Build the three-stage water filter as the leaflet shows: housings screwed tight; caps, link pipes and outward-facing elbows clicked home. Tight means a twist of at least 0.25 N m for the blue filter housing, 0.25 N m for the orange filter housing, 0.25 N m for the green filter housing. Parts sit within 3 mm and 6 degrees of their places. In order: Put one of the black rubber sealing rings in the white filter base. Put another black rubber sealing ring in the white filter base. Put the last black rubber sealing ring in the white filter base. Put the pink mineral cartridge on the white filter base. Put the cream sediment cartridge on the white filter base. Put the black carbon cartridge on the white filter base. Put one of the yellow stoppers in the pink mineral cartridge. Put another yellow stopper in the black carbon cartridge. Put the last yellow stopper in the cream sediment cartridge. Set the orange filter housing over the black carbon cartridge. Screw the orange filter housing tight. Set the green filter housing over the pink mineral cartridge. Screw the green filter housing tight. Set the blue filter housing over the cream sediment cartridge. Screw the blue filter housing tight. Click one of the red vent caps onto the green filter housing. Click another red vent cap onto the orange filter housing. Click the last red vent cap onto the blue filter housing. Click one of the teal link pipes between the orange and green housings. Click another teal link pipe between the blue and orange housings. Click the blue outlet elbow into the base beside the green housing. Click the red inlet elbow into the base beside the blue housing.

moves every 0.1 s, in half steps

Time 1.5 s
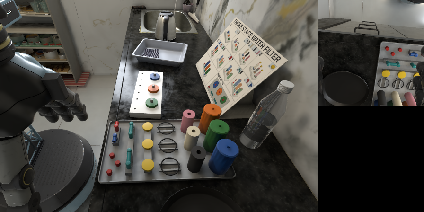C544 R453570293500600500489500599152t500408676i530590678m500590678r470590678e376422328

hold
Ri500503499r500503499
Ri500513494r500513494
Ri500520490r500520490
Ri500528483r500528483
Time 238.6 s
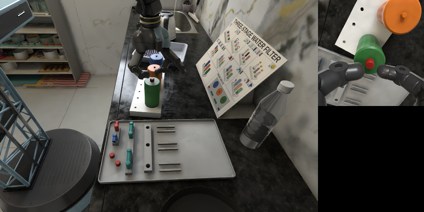C544 R492592385503600502590497543018t500478658i530615665m500519661r470613666e425428405

Ri500509493r500511492
R500496500i500506495r500506495
R498486499
R498474496500504500500r500501499
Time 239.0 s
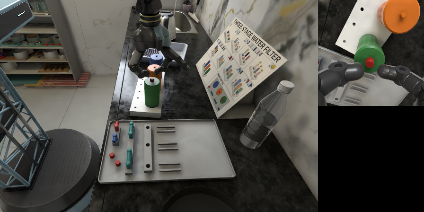C544 R492590385503600502590497543019t500477657i530624657m500520661r470624658e425428405

R493478484500510500500
R487494469500520500500
R481514448500534500500
R477526434500548500500
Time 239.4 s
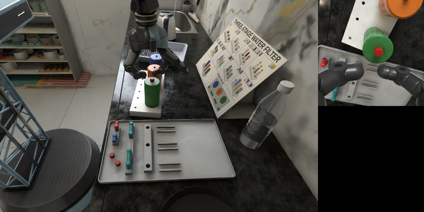C544 R490589379503600501595496531019t500477657i530624657m500520661r470624657e423426403

R472532427500560500500
R473534429500566500500
R477532431500568500500e525524498
R477532437500568500500
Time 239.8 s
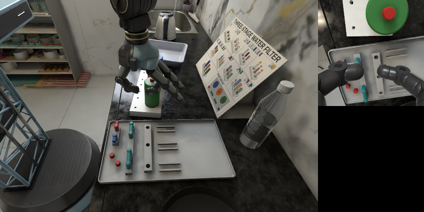C544 R484596363503600500598497481019t500477657i530624657m500520661r470624657e428430401

R477530440500566500500
R477528440498566499500
R477528440498568499500
R479528444500568500500
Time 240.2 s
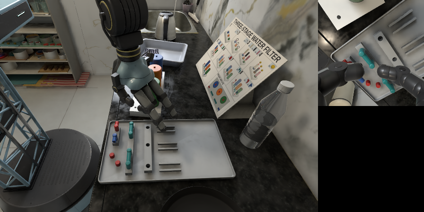C544 R480602351503600498578496438019t500477657i530624657m500520661r470624657e433435399

R479528444500568500500
R479528441500568500500e531534494
R479530438500568500500e534538494
R479530438500566500500
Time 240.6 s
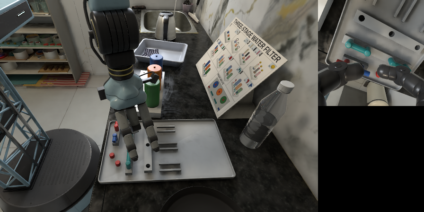C544 R476608340501600497540497409019t500477657i530624657m500520661r470624657e439442398

R477532434498566499500
R474534431498566499500
R474538431500562500500
R475540433500556500500
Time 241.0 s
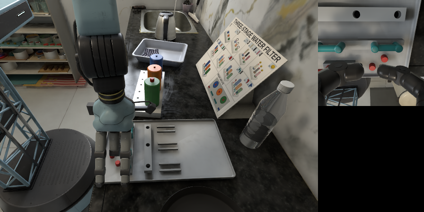C544 R470615326500600497496497400019t500477657i530624657m500520661r470624657e446451392

R481538445500542500500e527544470
R487532466498526499500e521534481
R494518485498512499500
hold
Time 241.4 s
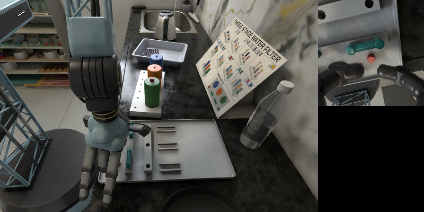C544 R468621320499600497479497402019t500477657i530624657m500520661r470624657e450458388

R500500500
hold
hold
R500518500
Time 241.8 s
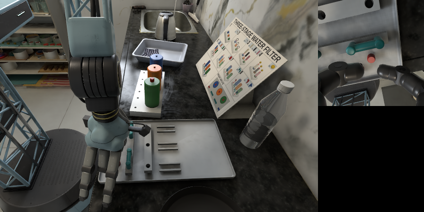C544 R468621320499600496479496402019t500477657i530624657m500520661r470624657e450458388

R501536498
R500544497
R500534497
R499518502
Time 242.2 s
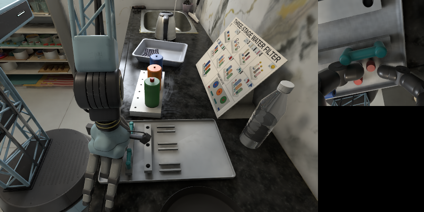C544 R468628319499600497479497402019t500477657i530624657m500520661r470624657e453462384

hold
hold
hold
Rt500504500m500496499
Rt500505500m500494499
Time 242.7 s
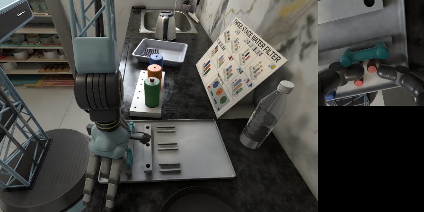C544 R468629320500600496479496402016t500479657i530624657m500518660r470624657e453463384

hold
Rt500504500m500495500
Rt500503500m500495500
Rt500499500m500499499
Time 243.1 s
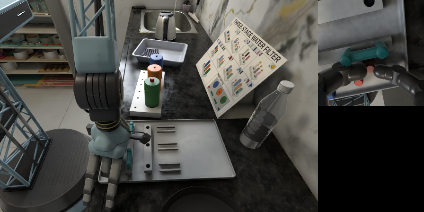C544 R468629319500600496479496402009t500482658i530624657m500514661r470624657e453463384

Rt500501499i500496503m500496498r500496504
Rt500501498i500493506m500496497r500493506
R500492500t500503498i500493506m500495498r500493506
R500474500t500503499i500492506r500492506
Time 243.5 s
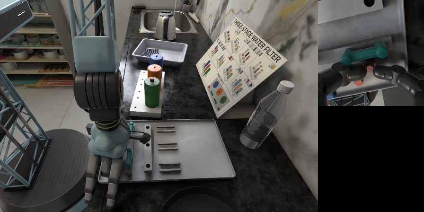C544 R468628319499600496479496402008t500481657i530618663m500513660r470618663e453462384

R499458507500496500500i500492506r500492506
R498450522500490500500i500492506r500492506
R496446543500482500500i500492505r500492505
R495442563500472500500i500493504r500494504e463442555
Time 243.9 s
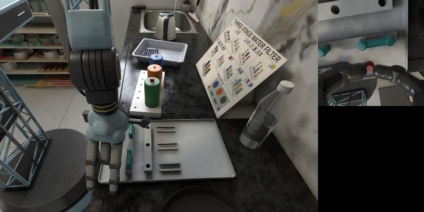C544 R468618325500600496488496401008t500482658i530608670m500513660r470608670e448454389

R496440580500464500500e458440564
R501444589500458503500i500495503r500496502e455442564
R509450593500454503500i500495503e453446557
R514456592500452503500e454454555
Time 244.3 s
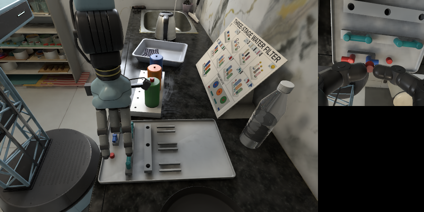C544 R468606343501600496518496402008t500482658i530602673m500513660r470604672e439442400

R517460592502450501500i500497501r500497502e457458552
R520462592500448500500
R521464590500446500500
R526466591500446500500
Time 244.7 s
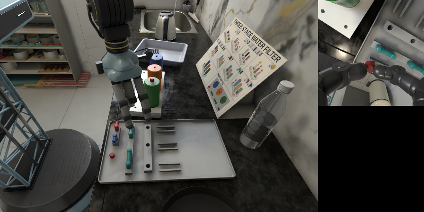C544 R472599361503600496552496415008t500482658i530600674m500513660r470601674e430434410

R526468591502448501500
R528468591502448501500
R531470591499448502500
R534472593500448500500
